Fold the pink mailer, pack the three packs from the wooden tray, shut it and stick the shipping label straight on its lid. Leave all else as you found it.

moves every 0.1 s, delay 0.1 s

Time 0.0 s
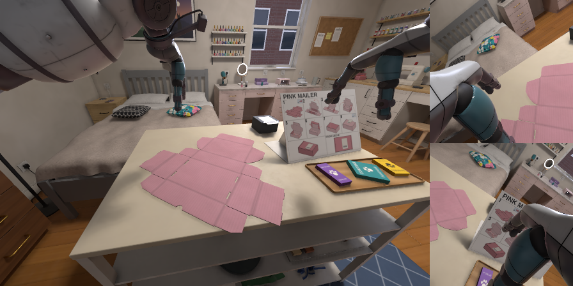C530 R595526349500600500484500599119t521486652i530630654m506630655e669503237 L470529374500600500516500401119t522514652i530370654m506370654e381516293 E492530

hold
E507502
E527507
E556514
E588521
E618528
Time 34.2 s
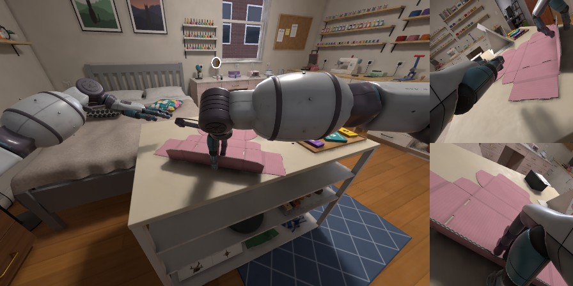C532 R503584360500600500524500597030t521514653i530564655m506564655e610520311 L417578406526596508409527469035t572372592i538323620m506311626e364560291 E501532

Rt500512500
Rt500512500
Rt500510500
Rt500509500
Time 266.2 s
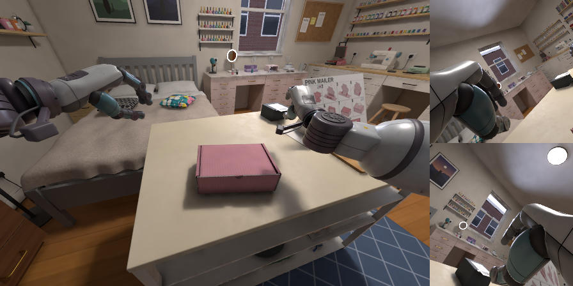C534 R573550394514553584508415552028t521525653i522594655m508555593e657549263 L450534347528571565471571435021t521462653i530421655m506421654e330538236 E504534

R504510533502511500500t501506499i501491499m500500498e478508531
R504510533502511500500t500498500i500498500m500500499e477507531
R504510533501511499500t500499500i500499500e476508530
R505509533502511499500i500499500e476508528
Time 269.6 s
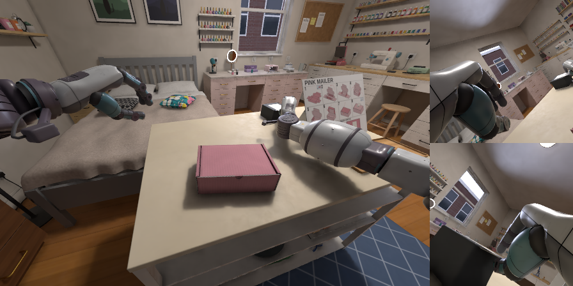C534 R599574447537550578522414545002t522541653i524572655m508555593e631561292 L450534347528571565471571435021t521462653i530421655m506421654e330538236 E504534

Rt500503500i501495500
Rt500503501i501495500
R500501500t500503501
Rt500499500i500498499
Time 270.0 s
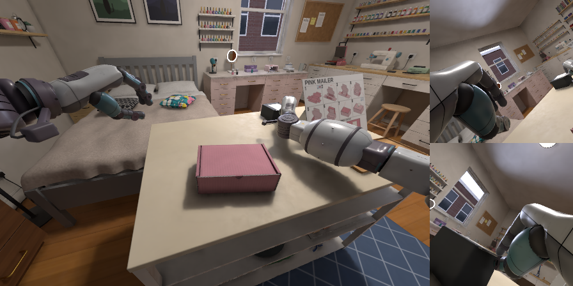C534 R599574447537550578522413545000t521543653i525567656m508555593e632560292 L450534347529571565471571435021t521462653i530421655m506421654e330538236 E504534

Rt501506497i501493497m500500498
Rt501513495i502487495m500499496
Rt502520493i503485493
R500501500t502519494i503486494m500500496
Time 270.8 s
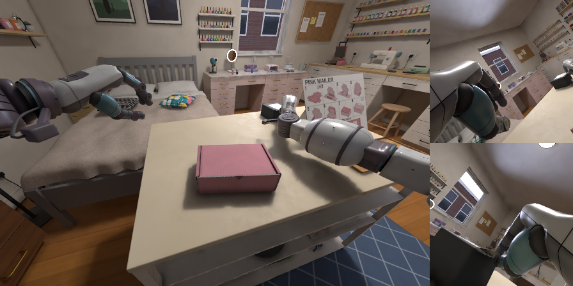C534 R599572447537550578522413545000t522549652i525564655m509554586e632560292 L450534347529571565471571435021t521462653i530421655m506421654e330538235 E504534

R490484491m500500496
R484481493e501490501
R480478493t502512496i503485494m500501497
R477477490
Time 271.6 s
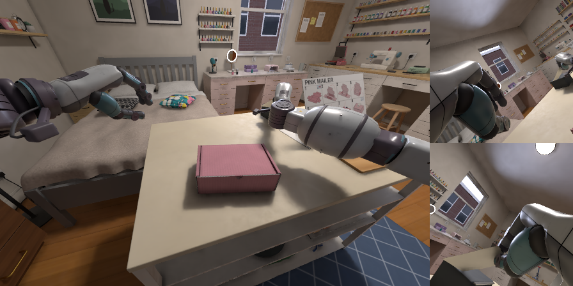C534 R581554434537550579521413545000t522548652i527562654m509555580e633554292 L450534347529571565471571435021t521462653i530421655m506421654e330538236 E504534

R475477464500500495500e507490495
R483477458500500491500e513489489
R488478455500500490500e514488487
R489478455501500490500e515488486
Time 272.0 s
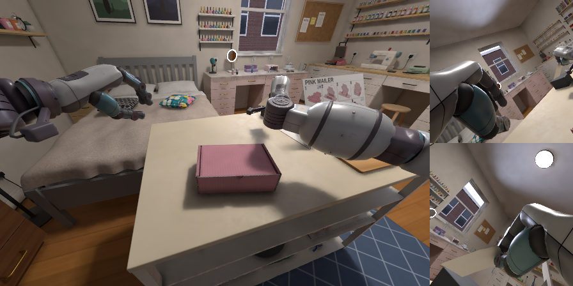C534 R572544418541546579513411544000t522548652i527562654m509555580e636550290 L450534347529571565471571435021t521462653i530421655m506421654e330538235 E504534

R488478455501500489500e514488487
R488479455500500489500e512488488
R488478455500500489500e512487488
R489479458500500490500e511488489
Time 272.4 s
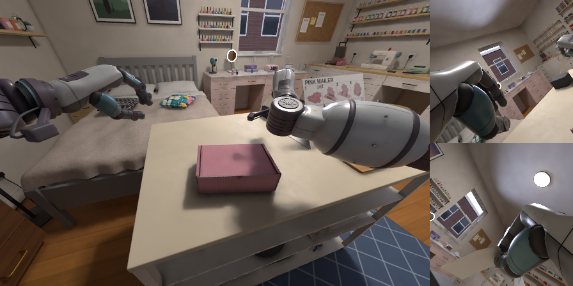C534 R568535399547538580499410543000t522548652i527562654m509555580e642545284 L450534347529571565471571435021t521462653i530421655m506421654e330538235 E504534

R493487473500500494500e507492493
hold
hold
hold
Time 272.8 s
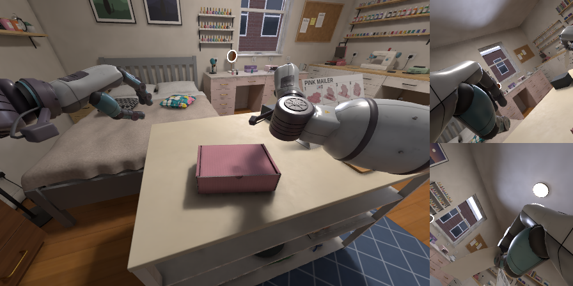C534 R565530390549534580492410543000t522548652i527562654m509555580e645541281 L450534347529571565471571435021t521462653i530421655m506421654e330538236 E504534

B499500500
B493502499
B481507497
B468512494
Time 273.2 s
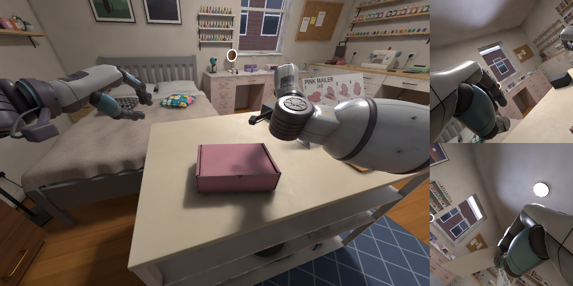C534 R565531390549535580493410543000t522548652i527562654m509555580e645541282 L450534347528571564471570435021t521462653i530421655m506421654e330537235 E504534

Rt503513496i501486494m500501499 B456517493
B447520492
B442522491
B442523490
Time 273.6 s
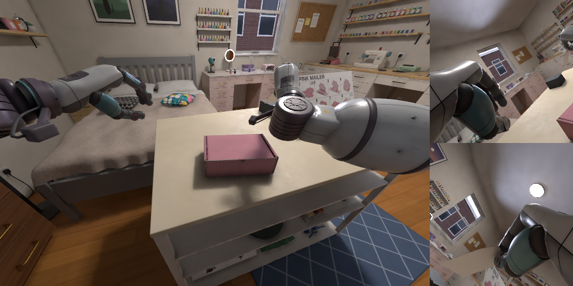C534 R565530390549534580493410543000t522548652i525563654m509556579e646541285 L450534347529571565471571435021t521462653i530421655m506421654e331538238 E504534

B444522490
B450519491
B458516493
B470512495
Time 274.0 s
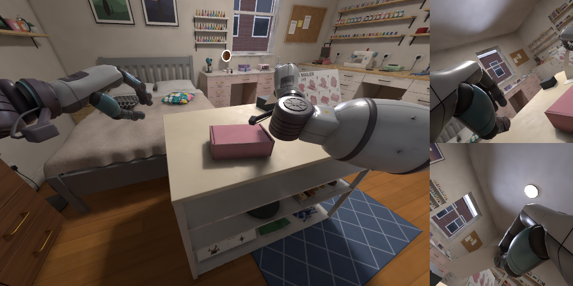C534 R565530390549534580492410543000t522548652i525563654m509556579e645541282 L450534347529571565471571435021t521462653i530421655m506421654e330538236 E504534

B483507497
hold
hold
hold
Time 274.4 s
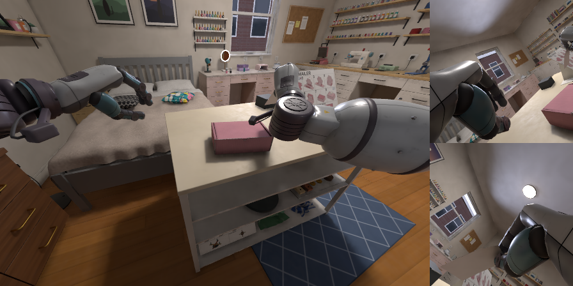C534 R565530390549534580492410543000t522548652i525563654m509556579e645541282 L450534347529571565471571435021t521462653i530421655m506421654e330538236 E504534

hold
hold
hold
hold
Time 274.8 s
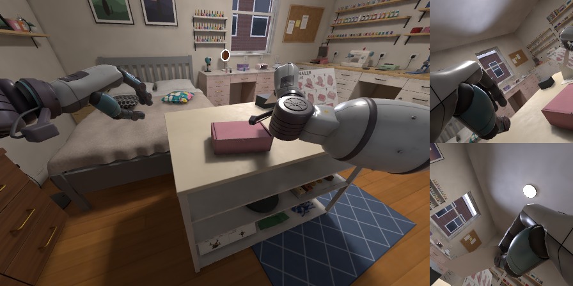C534 R565530390549534580493410543000t522548652i525563654m509556579e645541282 L450534347529571565471571435021t521462653i530421655m506421654e330538236 E504534

hold
hold
hold
R481505496501504501500 L510503511496505504500t500503500i500498500m500497500
R462511492502507502500e465508537 L520506522493509508500
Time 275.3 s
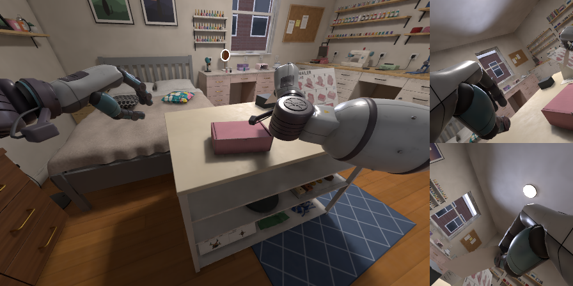C534 R565530390549534580493410543000t522548652i525563654m509556579e645541282 L450534347529571565471571435021t521462653i530421655m506421654e330538236 E504534

R451517492502509503500e454509545 L524508529491511510500
R451516492502510503500e449510545 L524508528491512510500
R452513489502510502500 L525505524491512510500
R454513489502510502500e445527536 L525505524491511509500
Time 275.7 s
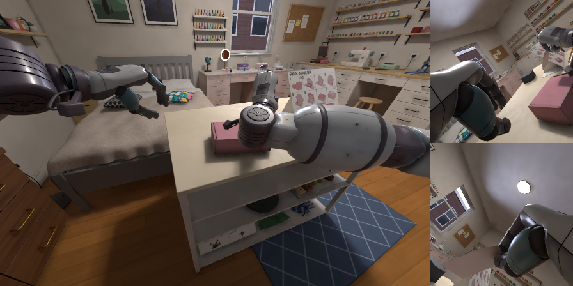C534 R548535386556534576501409540000t522548652i525563654m509556579e628545297 L459537356527581551453558433026t521465653i530419655m506418654e336540255 E504534

R463518494502508502500e452540525 L525505525491511509500
R475524501501505501500e464548513 L525507527492512510500
R488527507500503500500e477550502 L526508526492512510500
R496526509e486546495 L526506526491511510500
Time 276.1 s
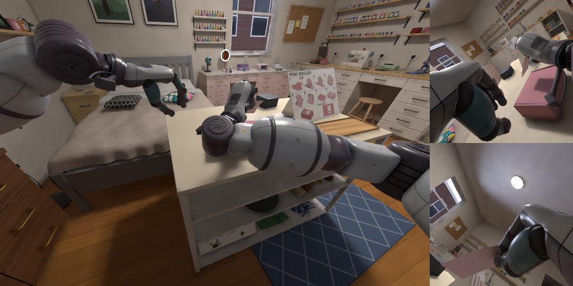C534 R533542383563534570508408538000t522548652i525563654m509556579e609560308 L469541367523591535435541436026t521465653i530419655m506418654e347539276 E504534

R499517506e494529495 L526506526491511510500
L526507526492511510500
L526507525492511509500
R500500500501500500500 L526506525492511509500
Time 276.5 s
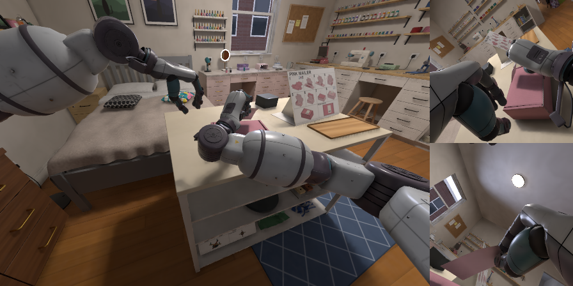C534 R532549385564534569508408538000t522548652i525563654m509556579e605572307 L480544377514597520420522445026t521465653i530419655m506418654e361537295 E504534

L526507526491511510500e547488537
L527508527491511510500e551486536
L527508526492511510500
L525508524493510510500
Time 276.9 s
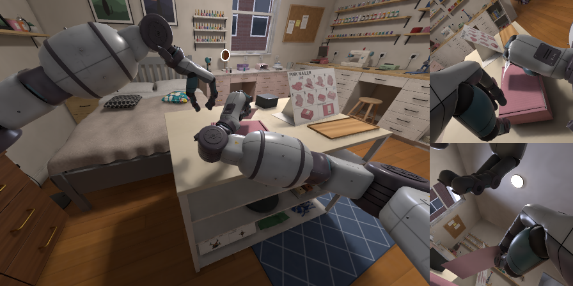C534 R532549386564534569508408537000t522548652i525563654m509556579e605572307 L490548388502600505410504457026t521465653i530419655m506418654e381533311 E504534

L515504515496506506500
L506501505
hold
L498499499501500500500
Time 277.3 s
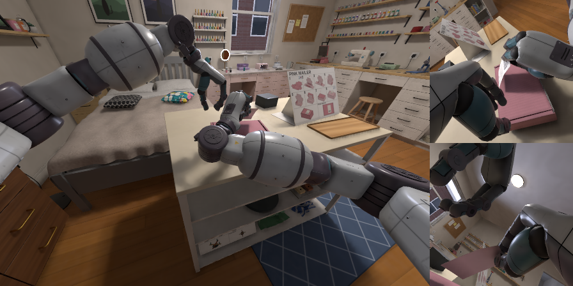C534 R532550386564534569509408537000t522548652i525563654m509556579e605572307 L497550394494600497406493467026t521465653i530419655m506418654e395530319 E504534

hold
hold
hold
hold
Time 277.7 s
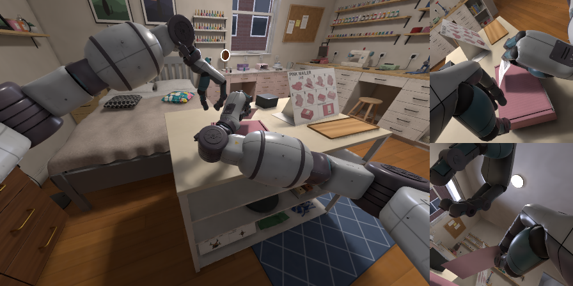C534 R532549386564534569508408537000t522548652i525563654m509556579e605572307 L497550394493600498406493467026t521465653i530419655m506418654e395530319 E504534

R501500500
L500500501
L500500501
hold
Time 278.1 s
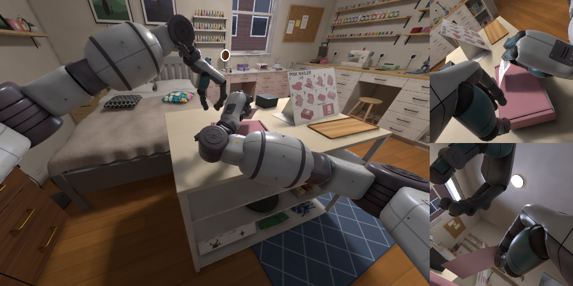C534 R532549386564534569508408537000t522548652i525563654m509556579e606572307 L497550394494600498406493467026t521465653i530419655m506418654e395530319 E504534

hold
R500503502500498500500e502507497
R500506504500495500500e505513493
R501508505500494500500e507517490
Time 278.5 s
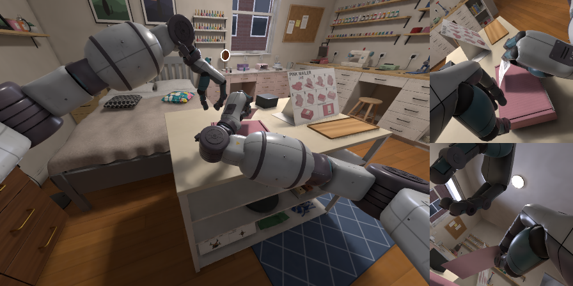C534 R532550386562534570508408538000t522548652i525563654m509556579e606573306 L497550394494600498406493467026t521465653i530419655m506418654e395530319 E504534

R501507505500495500500e506515491
R501509503500497500500e503515492
R500510501e500516493
R501513498499500500500e498522491
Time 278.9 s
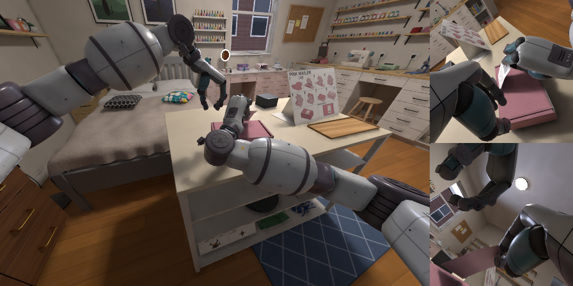C534 R532554388558534574506408538000t522548652i525563654m509556579e608580303 L497550394494600498406493467026t521465653i530419655m506418654e395531319 E504534

R501515495498500500500e496527489
R501517491496500499500e496530487
R501518489494500499500e496529487
R500515492493500499500e495523490
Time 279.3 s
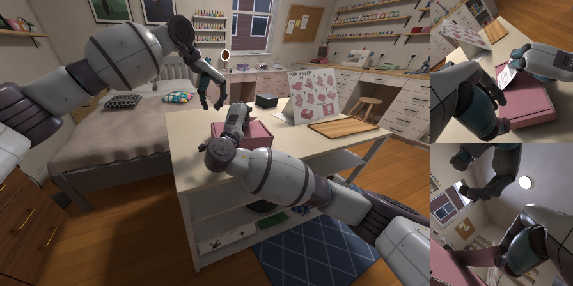C534 R533560385558537572505410543000t522548652i525563654m509556579e606590298 L497550394494600498406493467026t521465653i530419655m506418654e395530319 E504534

R500512495492500499500e495515493
R500509498492500499500e496508497
R500507499493500499500
R500504500
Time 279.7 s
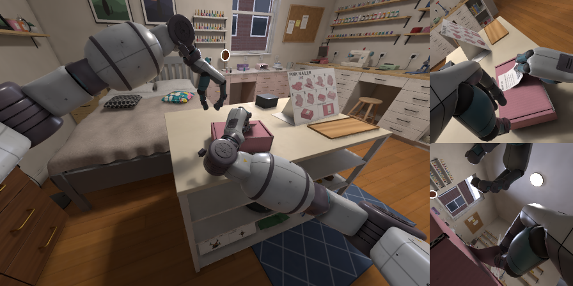C534 R533565383559545568504415553000t522548652i525563654m509556579e605597295 L497550394494600498406493467026t521465653i530419655m506418654e395530319 E504534

R500502500498500500500
hold
hold
L520509507
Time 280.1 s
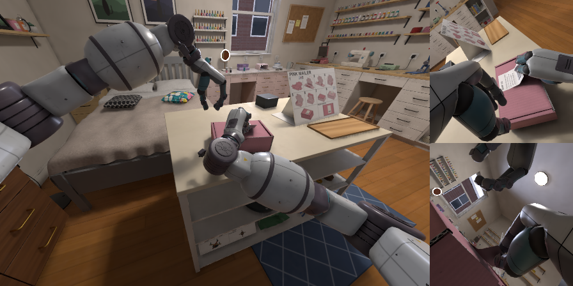C534 R533566383559546566504417555000t522548652i525563654m509556579e604598295 L497550394494600498406493467026t521465653i530419655m506418654e395530319 E504534

L540517513e532502514
L552523516e542503517
L551523516e542504515
L543524512
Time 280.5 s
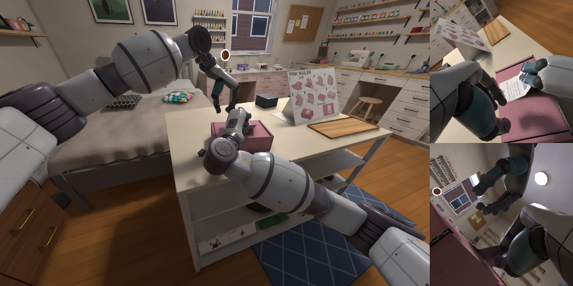C534 R533566383559546566504417555000t522548652i525563654m509556579e604598295 L512556399493600497406493467026t521465653i530419655m506418654e406531324 E504534

L534524508
L522523504
L513521502
L506517500
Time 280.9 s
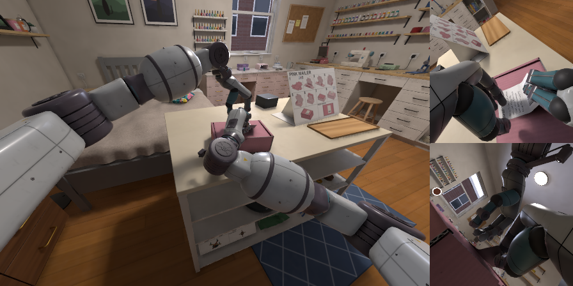C534 R533566383559546566504417555000t522548652i525563654m509556579e604598295 L525566402493600497406493467026t521465653i530419655m506418654e419535328 E504534

L502513500
L500510500
L500510500
L500510500i500499500
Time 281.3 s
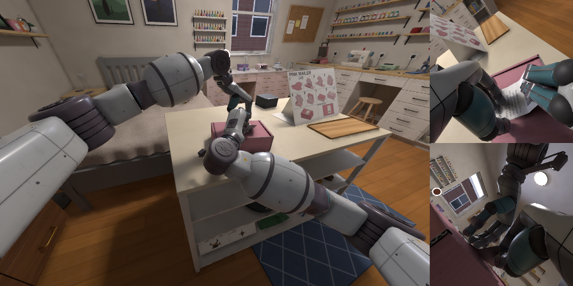C534 R533566383559546566504417555000t522548652i525563654m509556579e604598295 L526570402494600498406493467026t521465653i530420655m506418654e419538328 E504534

hold
L499509500499500501500i501497500
hold
R500500501t503510497i502490496 Li501497501
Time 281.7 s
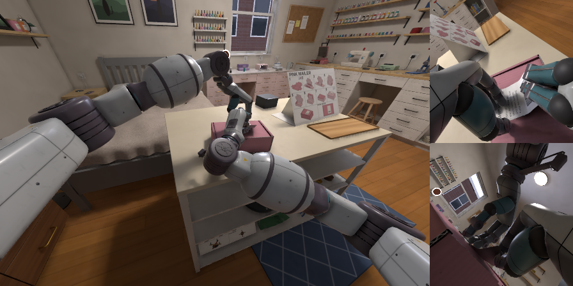C534 R533566383559546566504416555000t522548652i525563654m509556579e604598296 L526571403495600498406495466025t521465653i530420654m506419654e419539328 E504534

R500498501t501503499i501496499
R500496502t500499500i500501500 Li500496501m500499501
R500495502 Li500496501
R500495501t500499500 Li500496502m500499502
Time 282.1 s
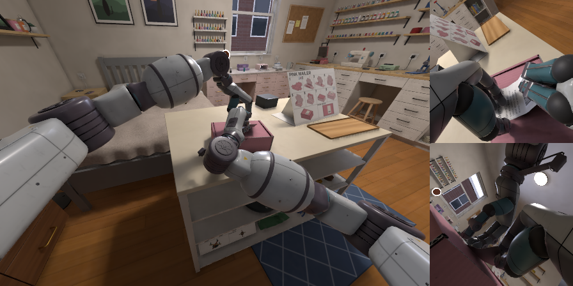C534 R533565384559546566504416555000t522547652i525564655m509556579e604597296 L526571403495600499406495466025t521465653i530420654m506419654e419539328 E504534

R500497499t500499500i500501500 Li500496502
R501499497t500497500i500503500 Li500495502
R501499495t499492500i499510500m500499504
R500500502t498490500i498512500m500498508 L500501501500500500500
